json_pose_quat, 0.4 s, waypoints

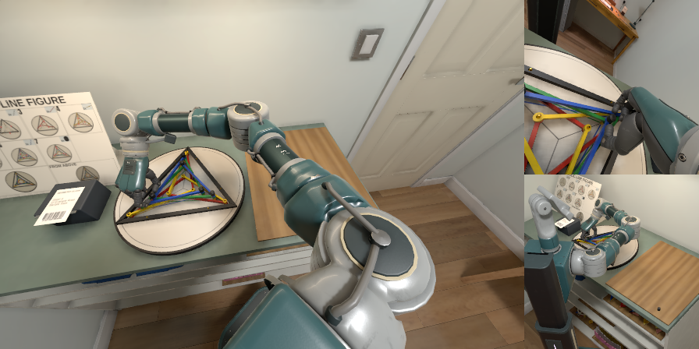R 551 -16 48, -4 5 -100, -64 77 6, 14, tips 18 27 106, 18 67 108, 6 44 69, -10 40 61, -22 40 54. Base. Head -45 51. Camera 108 -56 518, 44 -44 -78, -71 -71 0
{"arm": {"position": [0.551, -0.016, 0.048], "rotation": [0.010, 0.339, -0.940, -0.029], "gripper": 0.014, "thumb": [0.018, 0.027, 0.106], "index": [0.018, 0.067, 0.108], "middle": [0.006, 0.044, 0.069], "ring": [-0.010, 0.040, 0.061], "little": [-0.022, 0.040, 0.054]}, "base": [0.000, 0.000, 0.000], "head": [-0.784, 0.892]}

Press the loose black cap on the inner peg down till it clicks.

{"arm": {"position": [0.549, -0.014, 0.063], "gripper": 0.013, "thumb": [0.017, 0.027, 0.107], "index": [0.018, 0.067, 0.107], "middle": [0.006, 0.043, 0.074], "ring": [-0.010, 0.040, 0.064], "little": [-0.021, 0.039, 0.059]}, "head": [-0.782, 0.891]}
